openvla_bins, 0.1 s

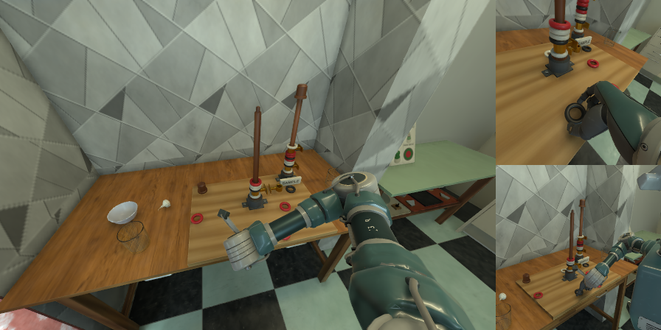R 0 263 618, -28 55 79, 76 -38 53, 28, tips 15 17 124, 15 78 125, 6 44 64, -10 41 58, -21 41 52. Base. Head -25 35. Camera 610, 0 -81 -58

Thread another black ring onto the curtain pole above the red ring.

128 128 128 128 128 128 37 128 128 128 128 128 128 128 128 128 128 128 127 128 129 127 128 128 128 128 128
